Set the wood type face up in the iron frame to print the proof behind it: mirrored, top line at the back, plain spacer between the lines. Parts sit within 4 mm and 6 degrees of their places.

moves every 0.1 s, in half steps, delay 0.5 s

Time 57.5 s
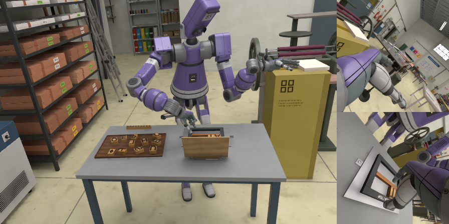C524 R512675579542589482540500592038t515510624i515583626m506544574r490541566e433614615 L665604608577514438437506423096t515512623i521394624m504394625r487393622e591659659

R402504486500526500500
R400506485500526500500e470476535
R400510485500526500500
R402514486499526502500
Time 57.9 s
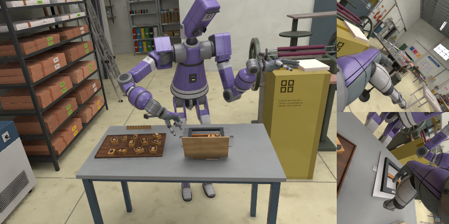C524 R487674576537589473559500580038t515510624i515583626m506544574r490541566e421610626 L665603608577514438437506423096t515512623i521394624m504394625r487393622e591659659

R406520487499526502500
R406526487499526502500
R417530489500522500500
R427534491500520500500
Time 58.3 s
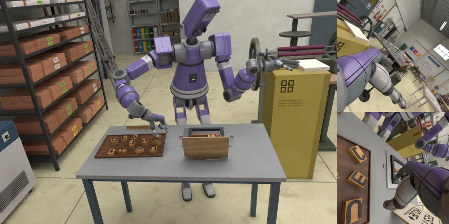C524 R465676572531589466574500567038t515510624i515583626m506544574r490541566e414605634 L665603608577514438437506423096t515512623i521394624m504394625r487393622e591659659

R449534491500514500500
R466528494501510503500
R484516499
R493506500
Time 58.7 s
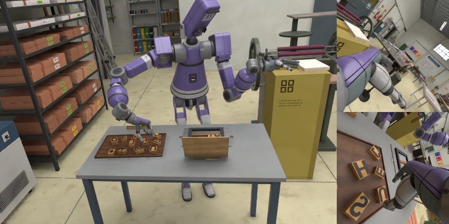C524 R447680570525589461584500554038t515510624i515583626m506544574r490541566e412606638 L665603608577514438437506423096t515512623i521394624m504394625r487393622e591659659

hold
hold
R504512498498500499500
R504524498499498497500
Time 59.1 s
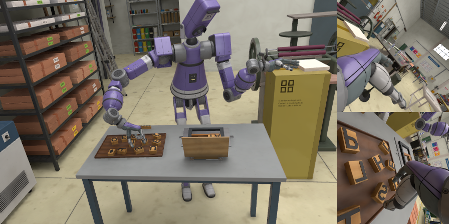C524 R437686568521589459589500545038t515510624i515583626m506544574r490541566e414609637 L665603608577514438437506423096t515512623i521394624m504394625r487393622e591659659

R504528498e513512487
R503522499t500503500i500498500
R500512500t500505500i500495500
R499506502
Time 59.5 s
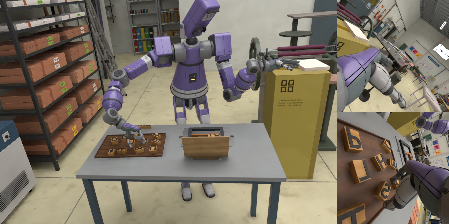C524 R437688568520589459589501545038t515510624i515583626m506544574r490541566e414609637 L665603608577514438437506423096t515512623i521394624m504394625r487393622e591659659

R500502500t500504500i500495500
Rt500504500i500495500
Ri500495500
Rt500502500i500497500
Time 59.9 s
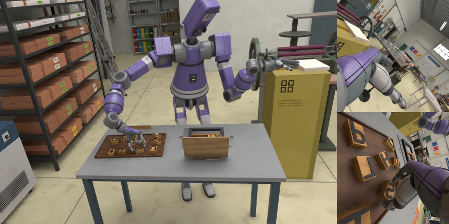C524 R437692568522589459589500546033t515514624i515580626m506544574r490541566e416612634 L665603608577514438437506423096t515512623i521394624m504394625r487393622e591659659

Rt501507499i501493499m500500498r500500498
Rt501513498i501488498m500500497r500500497
R500498500m500500497
R500484500t501514498i501486497m500500497r500500497
R500466500m500500497r500500497
R503452499500504500500m500500497
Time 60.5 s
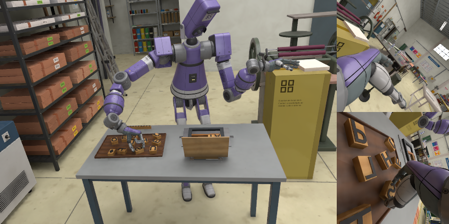C524 R437693568522589459589500546030t515516625i515576626m506544574r490541565e416612634 L665603608577514438437506423096t515512623i521394624m504394625r487393622e591659659

R510446499500510500500m500500497r500500497
R520450499500520500500
R529460500498528499500t500514498m500500497r500501497
R539470499498538499500
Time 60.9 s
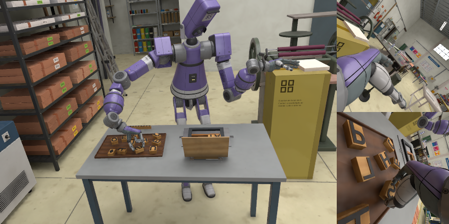C524 R437688568521589459589500546028t515517624i515575625m506544569r490541561e415610636 L665603608577514438437506423096t515512623i521394624m504394625r487393622e591659659

R546480499500546500500m500500497r500501498
R552486498501548498500
R552490498501548498500
R546494499500544500500t501514498m500501499r500501499
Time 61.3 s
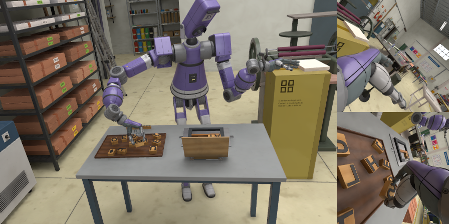C524 R442678567514588455595500530028t515516624i515575625m506544566r490541558e410603642 L665603608577514438437506423096t515512623i521394624m504394625r487393622e591659659

R542496498500538500500
R539496499498534499500
R538498501498530499500
R538498501501528498500
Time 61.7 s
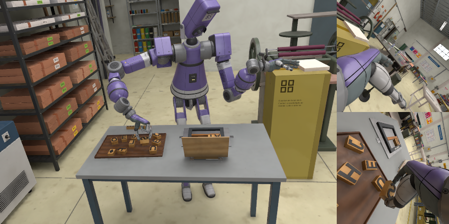C524 R452676567497589454600501495028t515516624i515575625m506544563r490542556e406597647 L665603608577514438437506423096t515512623i521394624m504394625r487393622e591659659

R535500501501528498500
R539502499500532500500
R548502500500540500500
R558500499500548500500
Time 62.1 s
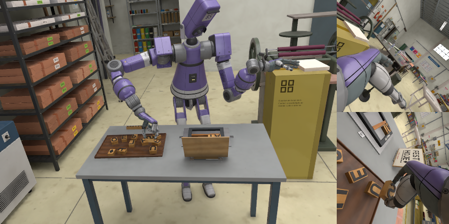C524 R460675567487588455596500472029t515516624i515575625m506545563r490543555e406596647 L665603608577514438437506423096t515512623i521394624m504394625r487393622e591659659

R565498499498552499500
R567496500497552501500
R569498504497552501500
R574498508500550500500e574580445
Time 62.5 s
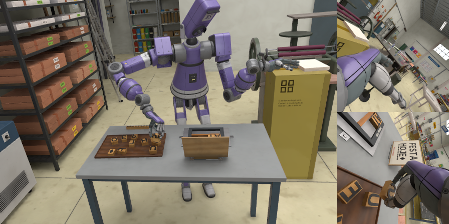C524 R469675567476589461585501448029t515516624i515575625m506545563r490543555e408602645 L665603608577514438437506423096t515512623i521394624m504394625r487393622e591659659

R577500510500550500500e590580442
R582500513500550500500e608580444
R589504517502552501500e625578448
R593506522501550503500e635566457
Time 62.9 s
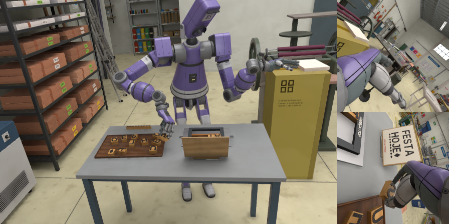C524 R483675568463589472560499420029t515516624i515575625m506545563r490543555e417617637 L665603608577514438437506423096t515512623i521394624m504394625r487393622e591659659

R597510527501546503500e639556469
R595512531501540503500
R589514529500530500500e630560528
R580514528500524500500e637580580
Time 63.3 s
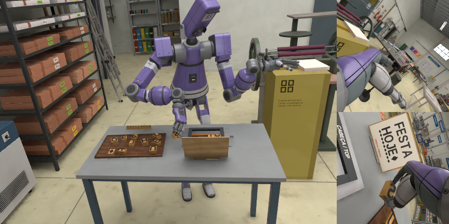C524 R501675572456589488526499403029t515516624i515575625m506545563r490543555e440634625 L665603608577514438437506423096t515512623i521394624m504394625r487393622e591659659

R567522532502520501500e620562583
R562528533501516503500e593530558
R554526528499510502500e565512535
R537524520498506499500
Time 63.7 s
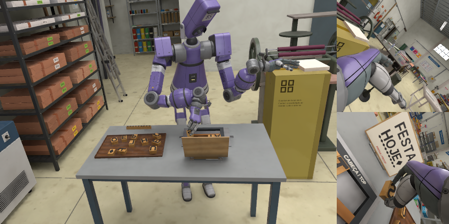C524 R521678578455589500499499400029t515516624i515575625m506545563r490543555e469646623 L665603608577514438437506423096t515512623i521394624m504394625r487393622e591659659

R520516510
R507506504500500500500
R500502500
hold
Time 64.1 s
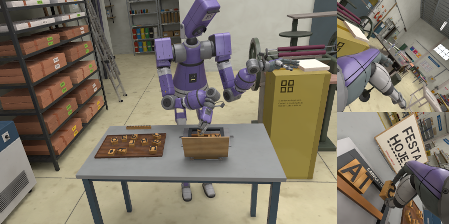C524 R532682584454589506488500401029t515516624i515575625m506545563r490543555e490655636 L665603608577514438437506423096t515512623i521394624m504394625r487393622e591659659

hold
hold
R501512498
R501524498
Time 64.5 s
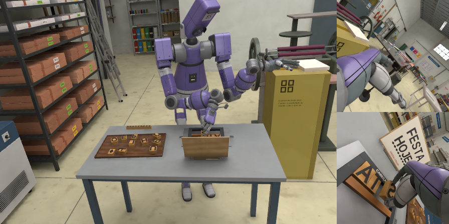C524 R535684586454589506487500401029t515516624i515575625m506545563r490543555e492655638 L665603608577514438437506423096t515512623i521394624m504394625r487393622e591659659

R503526499
R503518499
R503512499
R503506499
R504504498
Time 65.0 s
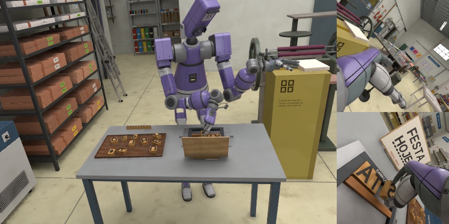C524 R535687585454589506487500401029t515516624i515575625m506545563r490543555e492656638 L665603608577514438437506423096t515512623i521394624m504394625r487393622e591659659

R505502496500502500500t501511499i501490499e502494487
Rt500504500i500497500
R501500498t500499500i500501500
R500502500t500499500i500501500
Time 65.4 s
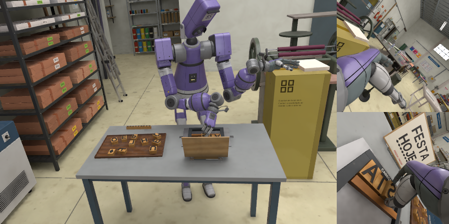C524 R535690585454589506487500401029t515516624i515575625m506545563r490543555e493656639 L665603608577514438437506423096t515512623i521394624m504394625r487393622e591659659

Rt500499500i500502500
Rt500498500i500502500
Rt500497500i500504500
Rm500499504r500499503
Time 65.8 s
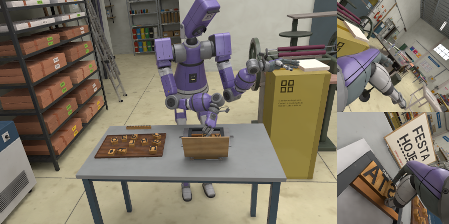C524 R536690585454589506486500401030t515515625i515576626m506545563r490543555e493655637 L665603608577514438437506423096t515512623i521394624m504394625r487393622e591659659

Rt500499500m500499506r500499505
R500498500m500500506r500499505
R500486500m500500506r500499506
R498470499m500500505r500499505
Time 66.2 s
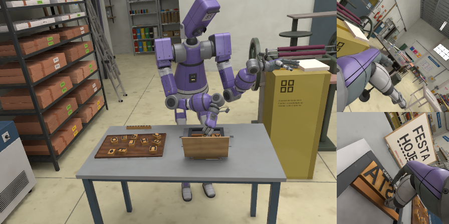C524 R536690585454589506486500401034t515513625i515579626m506545563r490543555e493655637 L665603608577514438437506423096t515512623i521394624m504394625r487393622e591659659

R493458500501496498500m500500504r500499504
R483454501502492494500m500500502
R464456500499486487500r500500501e451510509
R445466500499480483500t500499500i500502500r500500501
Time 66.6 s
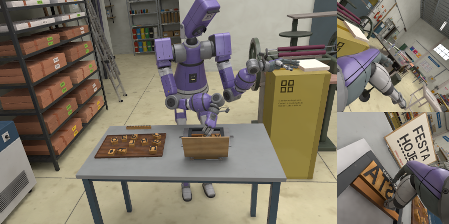C524 R536689585454589506486500401036t515512625i515581626m506544570r490541561e493655637 L665603608577514438437506423096t515512623i521394624m504394625r487393622e591659659

R425476501501472477500
R413480501502466471500
R409486500504464469500
R408490498505464470500e352472544
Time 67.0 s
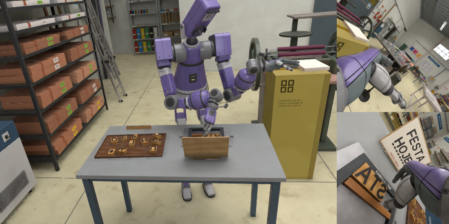C524 R533681585457590505491501400036t515512625i515581626m506544574r490540565e487656637 L665603608577514438437506423096t515512623i521394624m504394625r487393622e591659659

R408494498508464469500e349452545
R406496498511462469500
R406502498512462470500
R407506497515462469500
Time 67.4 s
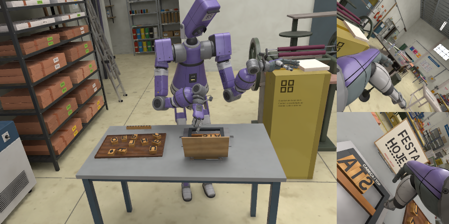C524 R515676585478598497517501401037t514511625i515583626m506544574r490540566e461656645 L665603608577514438437506423096t515512623i521394624m504394625r487393622e591659659

R408512495519464472500
R407516492520464473500
R407522492520466473500e465448499
R410526491521468475500e493486488
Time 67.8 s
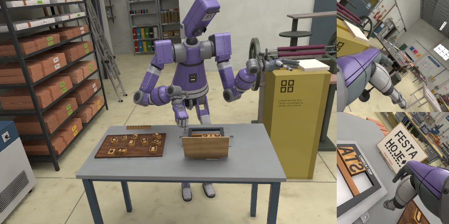C524 R498675584498600500541501409037t514511625i515583626m506544574r490540566e430643654 L665603608577514438437506423096t515512623i521394624m504394625r487393622e591659659

R425532494520468480500
R439534494516472482500
R456534498513478487500
R471530500509486494500
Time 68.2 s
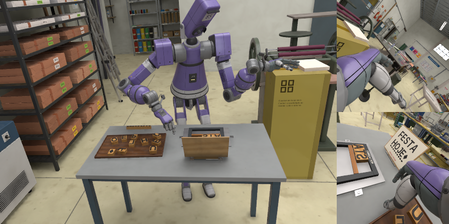C524 R479678584516598515564502423037t514511625i515583626m506544574r490540566e415626656 L665603608577514438437506423096t515512623i521394624m504394625r487393622e591659659

R486518500506492499500
hold
hold
R500500500
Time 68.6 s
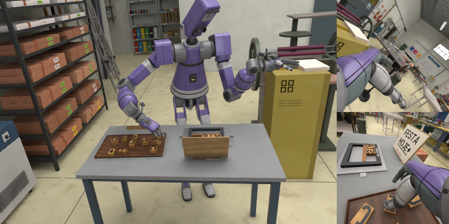C524 R463685583526591533580500440037t514511625i515583626m506544574r490540566e419629650 L665603608577514438437506423096t515512623i521394624m504394625r487393622e591659659

R500502500
R500512500
R500522500498502499500
R500522500
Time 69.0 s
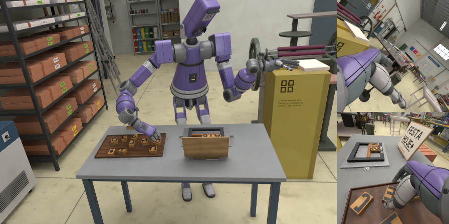C524 R461687583525590537582500443037t514511625i515583626m506544574r490540566e420630648 L665603608577514438437506423096t515512623i521394624m504394625r487393622e591659659

R500520500t501502500i500497500
R500512500t501505500i500495500
R500506500
Rt500504500i500495500
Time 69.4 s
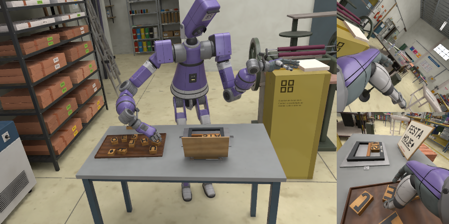C524 R461690583525590536582500442037t514511625i515583626m506544574r490540566e421631648 L665603608577514438437506423096t515512623i521394624m504394625r487393622e591659659

R500502500t500504500i500495500
Rt500499500i500499500
Rt500504499i500496499r500500499
Rt500509499i501491499m500500497r500500497
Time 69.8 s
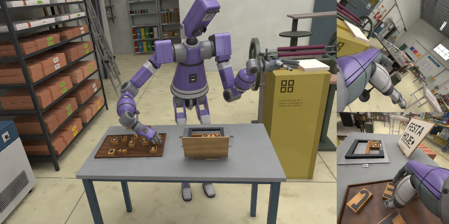C524 R461693583526590536582500442031t515515625i515578626m506544574r490540566e422633648 L665603608577514438437506423096t515512623i521394624m504394625r487393622e591659659

Rt500514498i501487498
R500498500m500500497r500500497
R500484500t501514498i502486498m500500497r500500497
R502466501m500500497
R508452503500504500500m500500497r500500497
R518446502500510500500i501487498m500500497
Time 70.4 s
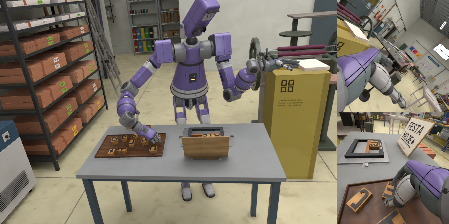C524 R461693583526590536582500442029t515516624i515576625m506544571r490540564e422633648 L665603608577514438437506423096t515512623i521394624m504394625r487393622e591659659

R537452502500518500500m500500497r500501497
R557462504500528500500
R575472506500538500500m500500497r500501498
R588480507500546500500
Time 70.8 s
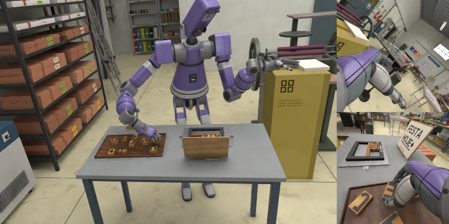C524 R462686583526590535581500441028t515517624i516575626m506544568r490540560e420630650 L665603608577514438437506423096t515512623i521394624m504394625r487393622e591659659

R597486508500550500500t502514498m500501498r500501499
R603492510501550498500
R603502510499550497500
R602510509499550497500
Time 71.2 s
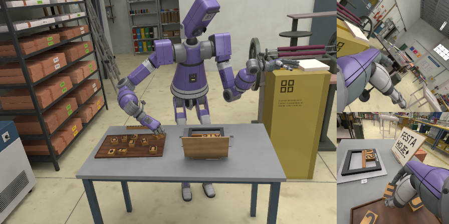C524 R474678584531590529568500426028t515517624i515575626m507544565r490542557e416627655 L665603608577514438437506423096t515512623i521394624m504394625r487393622e591659659

R600514508498550499500
R594518506500550500500
R583524504500546500500
R573526505499538502500
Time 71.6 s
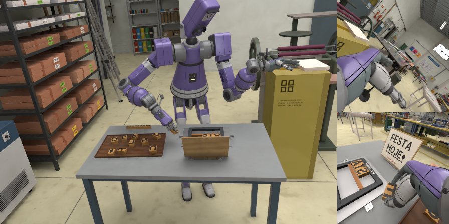C524 R499677586541590514533500405029t516517624i515575626m506545563r490542556e420633658 L665603608577514438437506423096t515512623i521394624m504394625r487393622e591659659

R556526506499528502500
R534522503499518502500
R516514501499510502500
hold
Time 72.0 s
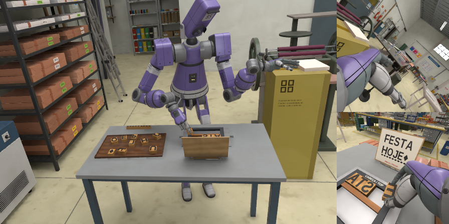C524 R516680586544590501502500400029t516517624i515575626m506545563r490542556e443654664 L665603608577514438437506423096t515512623i521394624m504394625r487393622e591659659

R500502500500500500500
hold
R500502500
R500512500
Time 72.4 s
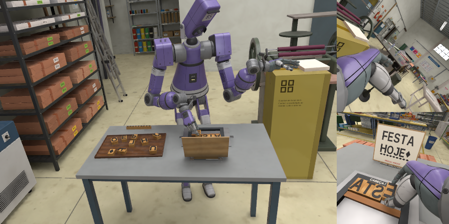C524 R525684587543590494486500401029t516517624i515575626m506545563r490542556e457660669 L665603608577514438437506423096t515512623i521394624m504394625r487393622e591659659

R500524500
R500526500
R500520500
R501512498
R501508498
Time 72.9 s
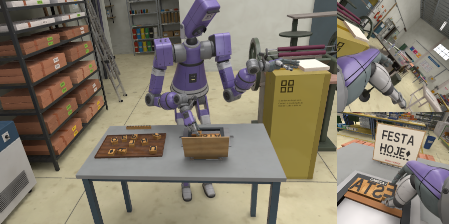C524 R525686587543590494487500401029t516517624i515575626m506545563r490542556e457660669 L665603608577514438437506423096t515512623i521394624m504394625r487393622e591659659

R502504497
R505500496t501511498i501490498
R504500498t500504500i500497500
Rt500499500i500501500
